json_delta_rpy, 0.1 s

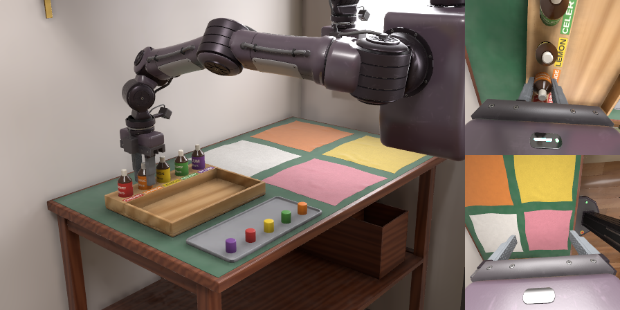R 420 -211 262, 0 0 -100, -100 -1 0, 110. L 657 285 60, 0 0 -100, -100 -1 0, 33. Base. Camera -446 1172 598, 64 -70 -33, -74 -67 -3

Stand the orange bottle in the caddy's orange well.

{"left": {"grip": 0.49}}
